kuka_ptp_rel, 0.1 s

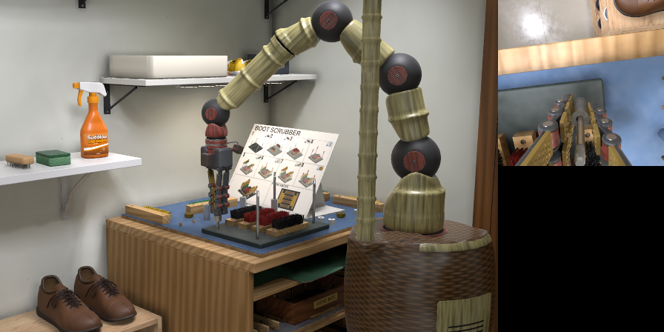R joints -49 13 29 91 0 47 -59, 398 428 93, -1 -1 -100, 95 32 -1, 20. Torso joints 198. Base. Camera -1406 1107 541, 91 -39 -17, -40 -92 1

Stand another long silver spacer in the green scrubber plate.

PTP_REL {A1 0.00, A2 0.31, A3 0.32, A4 0.06, A5 -0.01, A6 -0.70, A7 0.00}
GRIP(11.8)
